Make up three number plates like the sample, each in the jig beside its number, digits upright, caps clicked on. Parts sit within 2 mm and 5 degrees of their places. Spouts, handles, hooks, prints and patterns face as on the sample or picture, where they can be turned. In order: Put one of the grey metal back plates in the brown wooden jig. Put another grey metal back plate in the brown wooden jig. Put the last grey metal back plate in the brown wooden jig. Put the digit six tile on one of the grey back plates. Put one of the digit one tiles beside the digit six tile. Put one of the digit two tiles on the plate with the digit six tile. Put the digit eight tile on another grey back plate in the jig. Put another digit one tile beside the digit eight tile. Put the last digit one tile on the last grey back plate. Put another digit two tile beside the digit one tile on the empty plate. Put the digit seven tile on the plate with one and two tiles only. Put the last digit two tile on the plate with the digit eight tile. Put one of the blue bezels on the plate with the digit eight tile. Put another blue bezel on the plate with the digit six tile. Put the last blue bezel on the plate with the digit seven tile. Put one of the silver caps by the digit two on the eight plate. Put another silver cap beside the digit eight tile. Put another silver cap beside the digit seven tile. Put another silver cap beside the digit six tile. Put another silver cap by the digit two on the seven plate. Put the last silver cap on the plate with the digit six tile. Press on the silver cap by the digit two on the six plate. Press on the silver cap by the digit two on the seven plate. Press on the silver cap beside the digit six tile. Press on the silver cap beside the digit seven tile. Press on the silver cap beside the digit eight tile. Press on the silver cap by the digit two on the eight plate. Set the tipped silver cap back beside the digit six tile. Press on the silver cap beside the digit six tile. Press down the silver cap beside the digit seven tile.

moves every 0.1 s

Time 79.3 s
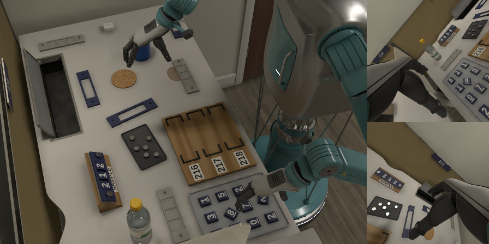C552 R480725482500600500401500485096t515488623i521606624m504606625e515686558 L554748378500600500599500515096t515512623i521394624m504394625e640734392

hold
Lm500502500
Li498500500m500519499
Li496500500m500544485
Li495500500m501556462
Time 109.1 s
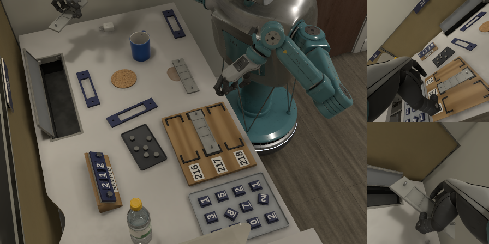C552 R400758578499600500408499539026t517519608i516576607m506544563e454733630 L543751474500600500588500547036t515488612i515418613m506456574e617747461

R515477488500483499500
R510485492500489500500
R504493496500494500500
hold
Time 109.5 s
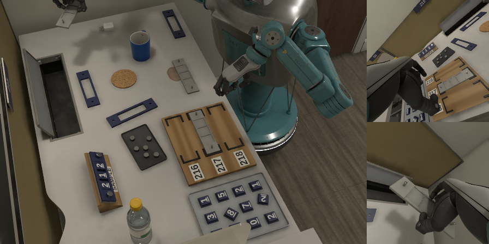C552 R404751574500600500402499521027t517519608i516576607m506545563e455731631 L543751474500600500588500547036t515488612i515418613m506456574e617747461

R500500500
hold
hold
B499505497
B497512492
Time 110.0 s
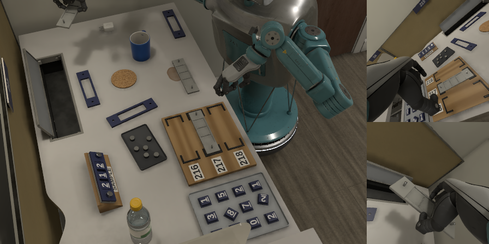C552 R405751575500600500402500521027t517519608i516576607m506545563e456731631 L543751474500600500588500547036t515488612i515418613m506456574e617747461

B495521486
B493529481
B491537476
B489543471
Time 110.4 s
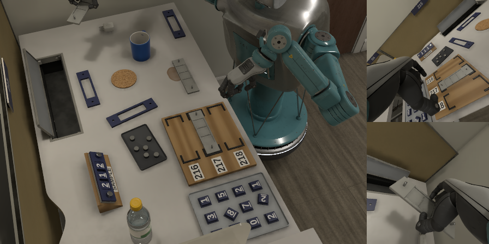C552 R416751580500600500404500528027t517519608i516576607m506545563e469731633 L547751471500600500591500541036t515488612i515418613m506456574e620747454

B488549467
Rt499519492 B488555464
B487560461
B486563459
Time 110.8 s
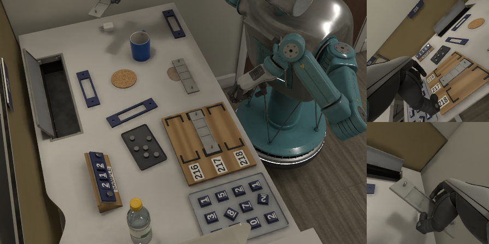C552 R437751589500600500408500539026t517519608i516576608m506545563e494731635 L555751465500600500595500530036t515488612i515418613m506456574e625747440

B485564457
B485565456
B485566456
B486565457
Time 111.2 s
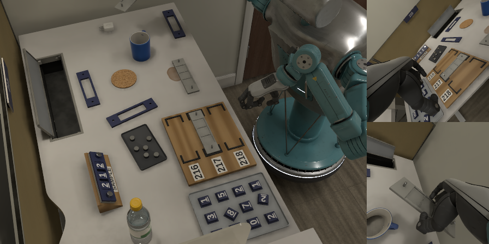C552 R463751596500600500414500551026t516520608i516576608m506545563e525731634 L562751457500600500599500516036t515488612i515418613m506456574e628747423

B486562459
B487559461
B488555464
B488550467
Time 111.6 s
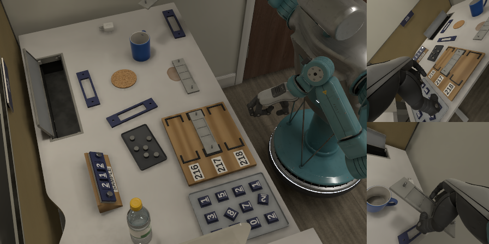C552 R486751598500600500421500561026t516520608i516576608m506545563e553731629 L567751449500600500600500505036t515488612i515418613m506456574e629747407

B489544471
B491537475
B493529480
B495521486
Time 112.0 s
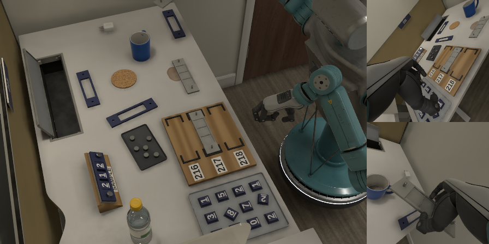C552 R499751599500600500425500566026t516520608i516576608m506545563e571731624 L570751444500600500600500497036t515488612i515418613m506456574e628747397

B497513492
hold
hold
hold
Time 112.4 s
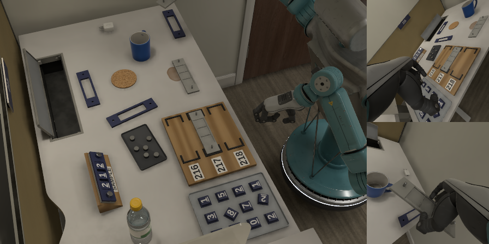C552 R501751599500600500426500567026t516520608i516576608m506545563e574731623 L570751443500600500600500496036t515488612i515418613m506456574e628747395

hold
hold
hold
hold
R500503489500498500500
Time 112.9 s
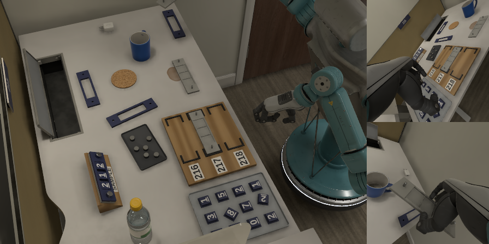C552 R501751599500600500426500567026t516520608i516576608m506545563e574731623 L571751443500600500600500496036t515488612i515418613m506456574e628747395

R501507477500495500500
R501512461500491500500
R501515449500488500500
R501517441500486500500e488495482
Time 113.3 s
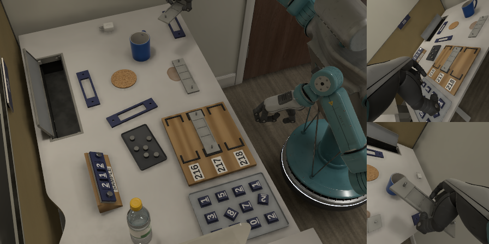C552 R501756584500600501418500558026t516520608i516576608m506545563e570731619 L571751443500600500600500496036t515488612i515418613m506456574e628747395

R502518439500485500500
R502518440500486500500
R502519440499486500500
R502518439499486500500
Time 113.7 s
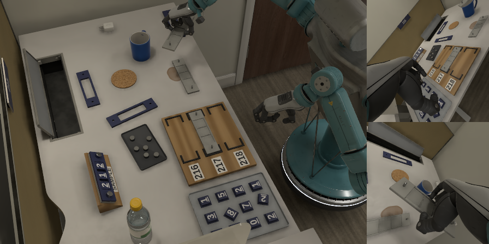C552 R502765554500600501407500537026t516520608i516576608m506545563e564730609 L571751443500600500600500497036t515488612i515418613m506456574e628747395

R502517439499486500500e485499467
R501518439500485500500e486499465
R501518440500485500500e487502463
R501518440499486500500e488505462
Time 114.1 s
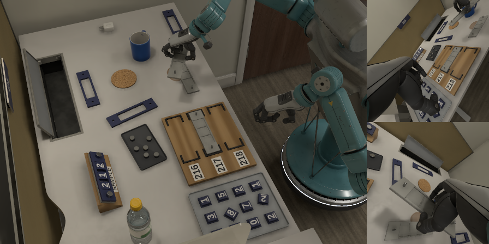C552 R503772532500600501402500518026t516520608i516576608m506545563e557731594 L571751443500600500600500497036t515488612i515418613m506456574e628747395

R502517440499486500500e490506461
R502518439500486500500e492507457
R501519439500486500500e494510456
R501518440499486501500t499518493i504480493e497510456
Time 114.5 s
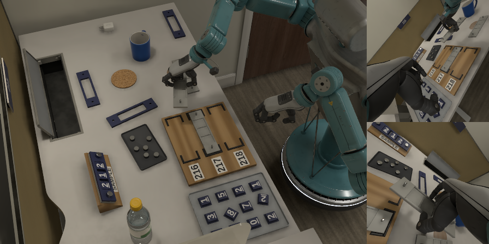C552 R503781502501600501400501495026t516520608i516577608m506545563e553734575 L571751443500600500600500497036t515488612i515418613m506456574e628747395

R502518440499485501500
R502518440499485500500
R501520441499486500500
R500524448500488501500
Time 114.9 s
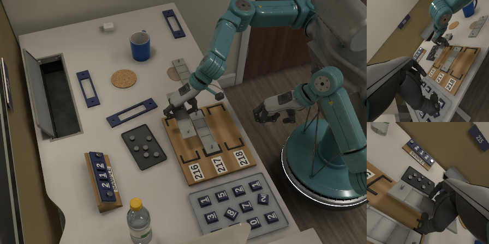C552 R504788480501600500403501476026t514520607i518577609m506545563e554741554 L571751443500600500600500497036t515488612i515418613m506456574e628747395

R501527457500490501500
R500525475499494501500
R499520490e502509492
R499511499
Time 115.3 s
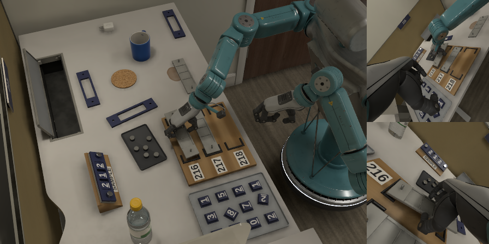C552 R504799467500600500406500467026t514520607i518577609m506545563e557748543 L571751443500600500600500496036t515488612i515418613m506456574e628747395

R500503500500500500500
hold
hold
R500501500500503500500t503517493
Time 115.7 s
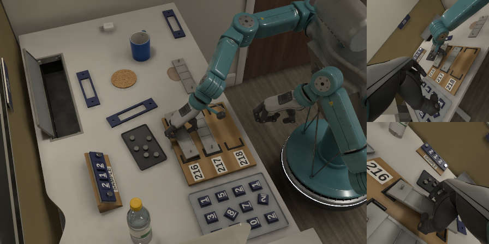C552 R504799467500600500405500467026t514520607i518577609m506545563e557748543 L571751443500600500600500496036t515488612i515418613m506456574e628747395

R501503500500506500500
R501506500500506500500
R500508500500504500500
R500508500500502500500e500509499
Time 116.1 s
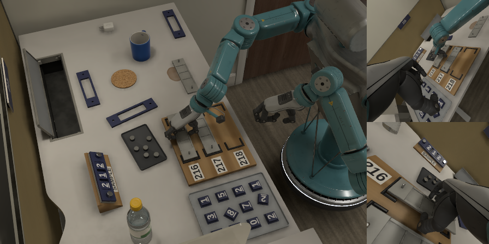C552 R505802467500600500403500474026t515520607i518577609m506545563e558749541 L571751443500600500600500496036t515488612i515418613m506456574e628747395

R500508500e499510500
R500506500
R500504500
hold
hold
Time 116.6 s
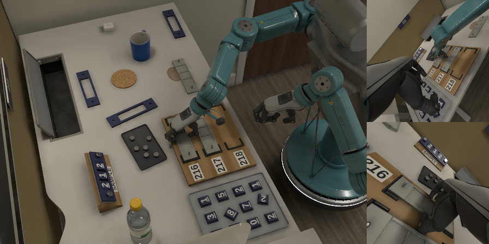C552 R505804467500600500403500474026t515520607i518577609m506545563e558752541 L571751443500600500600500496036t515488612i515418613m506456574e628747395

hold
Rt501509497i500489497
R500500500t500501500i500499500
R500499500t500499500i500501500
Rt500498500i500502500
R500498500t499497500i500503500
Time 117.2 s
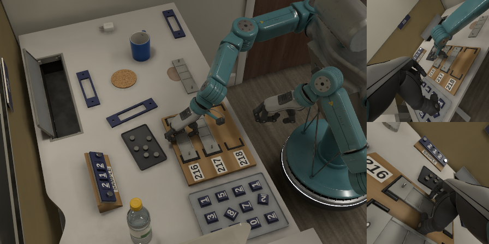C552 R505804467500600500403500475027t515519607i518577609m506545563e558752541 L571751443500600500600500496036t515488612i515418613m506456574e628747395

R500496500t499497500i500503502
R500491500t500493504i499505506m500499504
R500485502t500495504i498503504m500498507
R501476513i498501501m500498508
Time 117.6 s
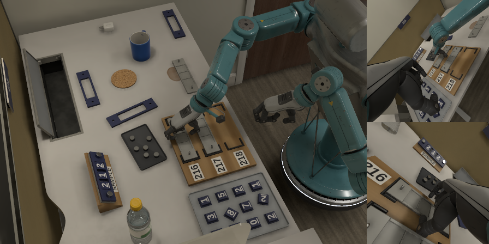C552 R505800468500600500403500475035t515513610i517583614m506543566e558750542 L571751443500600500600500496036t515488612i515418613m506456574e628747395

R501471527t500499501i498499499m500500506
R501478543500499500500m500501505
R502489554500498500500e486488561
R502496560e491492566
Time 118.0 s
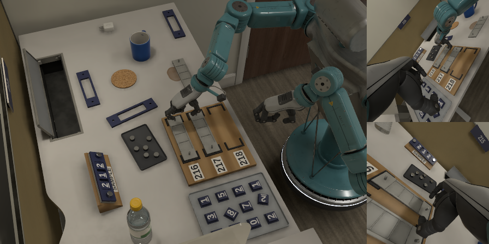C552 R505791484499600500404499473036t515512611i515582613m506543573e552744561 L571751443500600500600500496036t515488612i515418613m506456574e628747395

R503499562500498499500e496497564
R503500561e501500562
R502501561501498499500e506502559
R502501561501498499500e511503558
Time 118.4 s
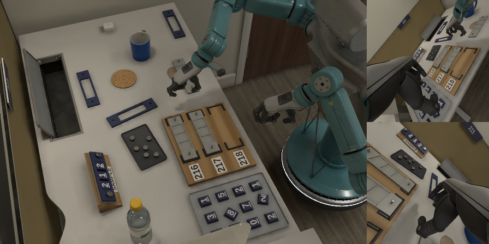C552 R506791510499600500404499471036t515512611i515582613m506544574e552743588 L571751443500600500600500496036t515488612i515418613m506456574e628747395

R503501561500498499500e515504555
R503503560500498499500e519506553
R502505558501498500500e522507549
R502514550
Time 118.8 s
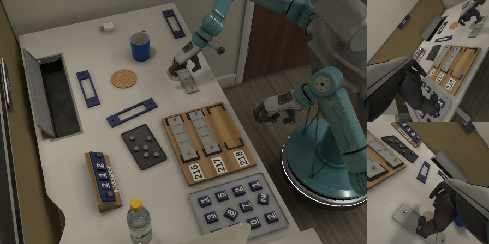C552 R508792536499600500405499468036t515512611i515582613m506544574e561746611 L571751443500600500600500496036t515488612i515418613m506456574e628747395

R501524540500499499500
R500526523500499499500
R500520508
R500511500
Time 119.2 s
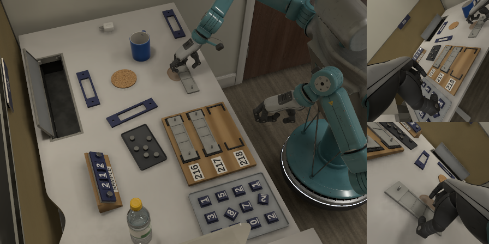C552 R508801547500600500406500467036t515512611i515582613m506544574e566751620 L571751443500600500600500496036t515488612i515418613m506456574e628747395

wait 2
R500500500
hold
R500502499
R500504497500501500500
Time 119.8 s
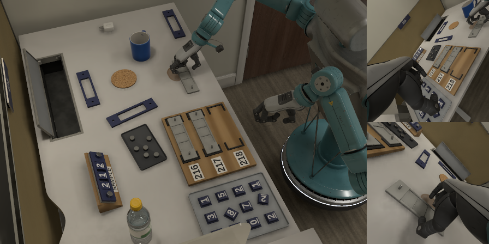C552 R508802546500600500406500467036t515512611i515582613m506544574e565751620 L571751443500600500600500496036t515488612i515418613m506456574e628747395

R500507497
R500509498
R500510499
R500509500
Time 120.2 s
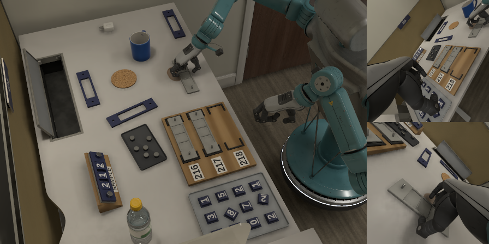C552 R508806545500600500405500468036t515512611i515582613m506544574e565753619 L571751443500600500600500496036t515488612i515418613m506456574e628747395

R500507500
R500504500
hold
Rt501500500
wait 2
R500502500t501505495i501495495
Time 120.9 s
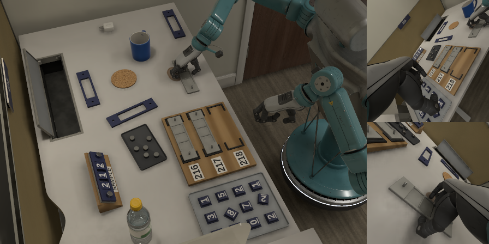C552 R508808545500600500405500468036t515512611i515582612m506544574e565753619 L571751443500600500600500496036t515488612i515418613m506456574e628747395

R500503500
R500503500
R500502500t501504499i501497499
R500502500i500497499
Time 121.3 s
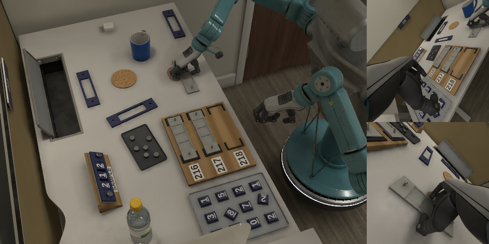C552 R508809545500600500405500468028t516517607i516577608m506544574e565754619 L571751443500600500600500497036t515488612i515418613m506456574e628747395

Rt500510498i501490497m500500498
R500495500t501516496i502484494m500500497
R500486500t501518495i503483494m500500497
R502471495t501519494i503482493m500500497e499486497
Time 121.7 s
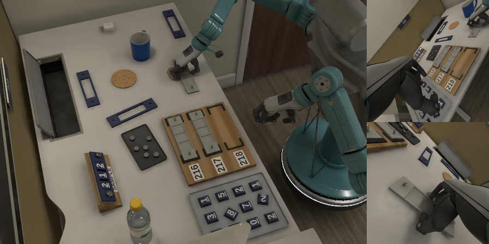C552 R508807546500600500405500468026t516519607i516576607m506544571e565753619 L571751443500600500600500496036t515488612i515418613m506456574e628747395

R506461488m500500497e497481493
R514463474m500500497
R521473460m500500497
R525485451
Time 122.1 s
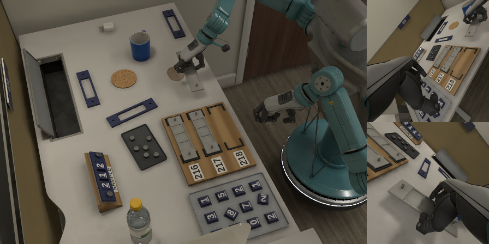C552 R513792535500600500405500468026t517519608i516576607m506544568e561746613 L571751443500600500600500497036t515488612i515418613m506456574e628747395

R527494448m500500497e482489460
R528499448e484489457
R528500448m500500497e486491454
R528500448e488494451
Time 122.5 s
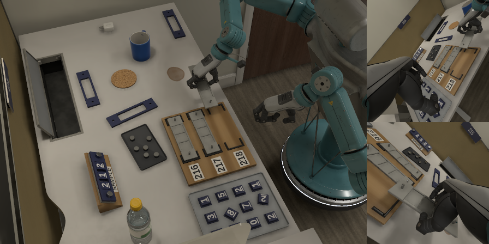C552 R525791513500600500405500468026t517519608i516576607m506544565e554742595 L571751443500600500600500497036t515488612i515418613m506456574e628746395

R527501448e491496449
R527501448i503482494m500501499e495496448
R528503449e499496447
R524510455e502500451
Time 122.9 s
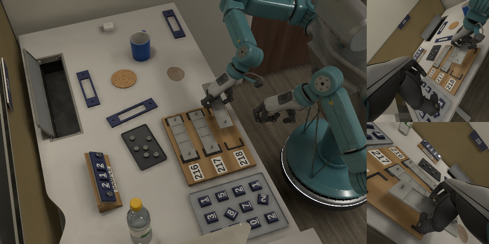C552 R537792491500600500405500468026t517519608i516576608m506545563e552740572 L571751443500600500600500497036t515488612i515418613m506456574e628747395

R519516464
R511518479
R504516492
R501510499
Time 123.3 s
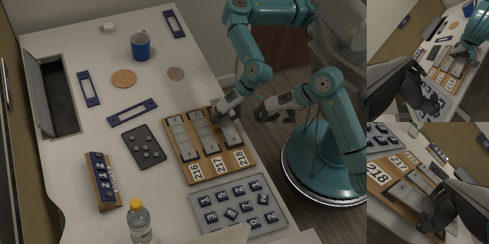C552 R542798480500600500405500468026t517519608i516576608m506545563e552743561 L571751443500600500600500497036t515488612i515418613m506456574e628747395

hold
hold
hold
R499502500
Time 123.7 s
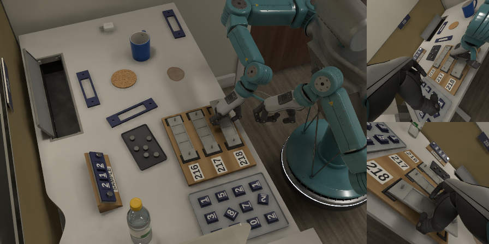C552 R542800480500600500405500468026t516519608i516576608m506545563e552744561 L571751443500600500600500496036t515488612i515418613m506456574e628747395

R499503500
R499506500
R500508500
R500508500
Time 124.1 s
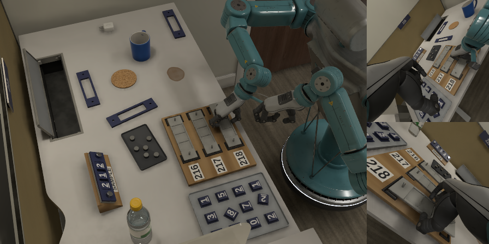C552 R542802480500600500405500468026t516519608i516576608m506545563e552745561 L571751443500600500600500496036t515488612i515418613m506456574e628747395

R500507500
R500505500
R500504500
hold
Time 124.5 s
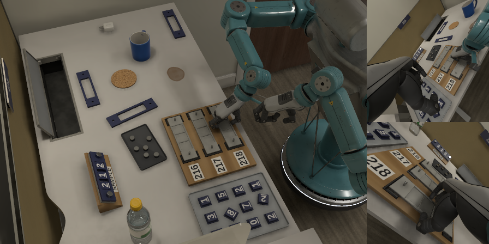C552 R542804480500600500405500468026t517519607i516576608m506545563e552746561 L571751443500600500600500496036t515488612i515418613m506456574e628747395

hold
Rt500514496i502485495
R500501500t500505499i501495499
R500500500t500499500i500501500
R500499501t499499501
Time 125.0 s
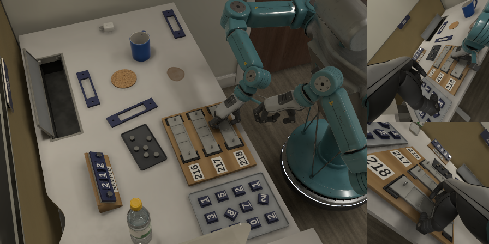C552 R542804480500600500405500468027t516519607i516576608m506545563e552747560 L571751443500600500600500496036t515488612i515418613m506456574e628747395

R500498500t500498501i500503500
R500497500t500497502i500503501
R500492500t499495504i499505505m500499503
R500486500t499495503i499503504m500499507
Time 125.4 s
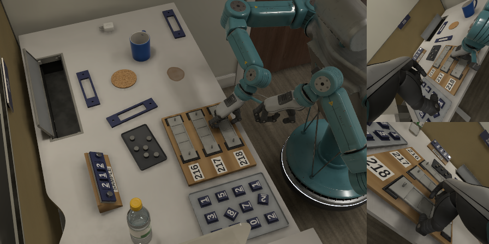C552 R542802480500600500405500468032t516516610i516580610m506544563e552746561 L571751443500600500600500497036t515488612i515418613m506456574e628747395

R500476500m500498507
R500470500m500499507e503481502
R500473500m500500505
R500480500
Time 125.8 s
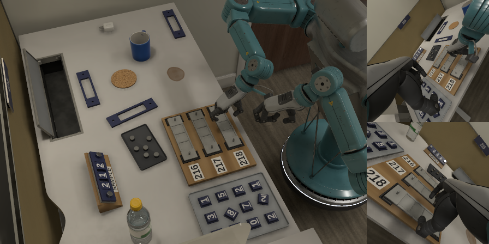C552 R542792481500600500405500468035t515512611i515582612m506543572e553739561 L571751443500600500600500496036t515488612i515418613m506456574e628747395

R500489500m500501502
hold
hold
hold
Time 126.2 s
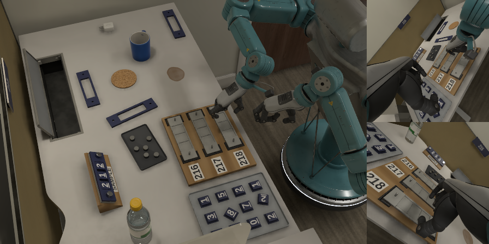C552 R542789481500600500405500468036t515512611i515582612m506544574e553738561 L571751443500600500600500496036t515488612i515418613m506456574e628747395

R497499509500498500500 L496505493500499500500t501495495i501505495
R493497521500495500500 L490510484500497500500
R488495535500491500500 L482517472500496500500i501504496
R485492546500489500500e500499556 L477523464500495500500t500496498i500503499
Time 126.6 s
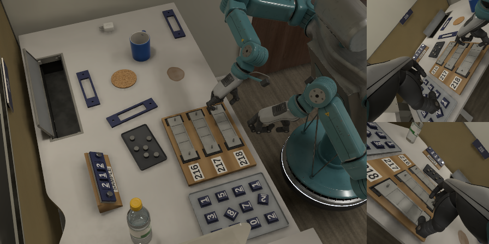C552 R538787491500600500409500459036t515512611i515582612m506544574e552739572 L565756435500600501600500501028t516483607i516423608m506456574e630750393

R483491554500487500500 L474527458500493500500i500501499
R482491556500487500500 L473527456499493500500t500496499i501505499m500500499
R482492557501487499500 L472528455499493501500t500499500i500502500m500500501
R482491557501487499500 L471529455500493501500t500499500i500503500m500500501
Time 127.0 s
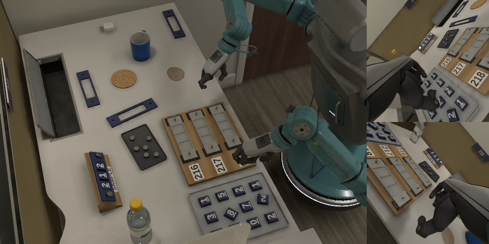C552 R532784512500600500417500444036t515512611i515582612m506544574e556741600 L555767418501600500600499510023t516480606i517427607m506456574e634756391

R482491557500486500500e525508555 L472528455500493501500t501494499i501506498m500500498
R482493556500486500500 L472527456499493500500t500501500i500501500m500499500
R483497552500488500500 L472528456499493500500t500497499i500504499m500500498
R485503544501490500500 L472529456499493501500t500502501i499497502m500500501
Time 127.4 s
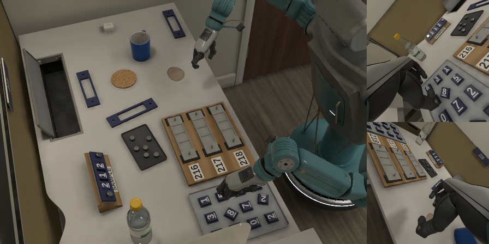C552 R525781536500600499429499429036t515512611i515582612m506544574e567746621 L543779399501600501598499520020t516478606i517430607m506456573e631761393

R491509528501493500500 L472531457499493501500
R496512513501496500500 L474532460499493501500
R498509504 L479536469500495501500i500499500m500500501
L486539479500497501500e492510506
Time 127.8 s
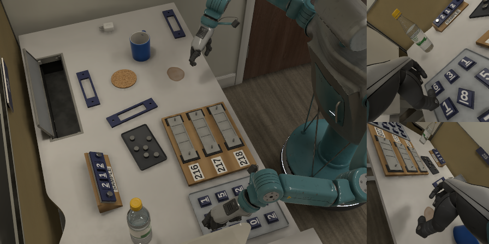C552 R522785544500600500435500424036t515512611i515582612m506544574e571749626 L533793383501600501596499529022t517478607i517428608m506456574e625764397

L492532489499498501500e497508502
L497521496e500508500
L499510500
hold
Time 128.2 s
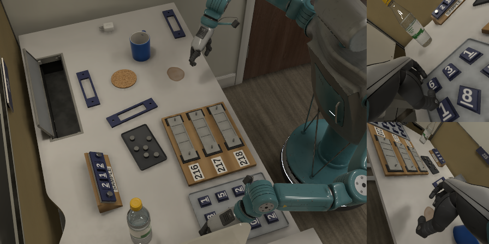C552 R522785544500600500434500424036t515512611i515582612m506544574e570749625 L531803380500600500595500530022t517479607i517428608m506456574e624768397

hold
R500501500 L500500500
hold
hold
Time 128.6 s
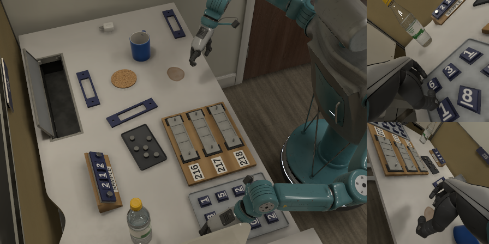C552 R522785544500600500434500424036t515512611i515582612m506544574e570749625 L531803380500600500595500531022t517479607i517428608m506456574e624768397

L500504501
L500508501500499500500
L500508501
L499505501
